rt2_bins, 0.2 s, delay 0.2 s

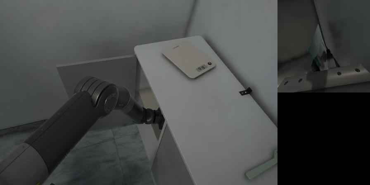R 776 -264 145, 49 -84 -23, -86 -51 0, 21. Camera 234 -256 983, 56 25 -79, 46 -89 5

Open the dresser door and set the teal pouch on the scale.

0 114 152 130 127 127 133 255
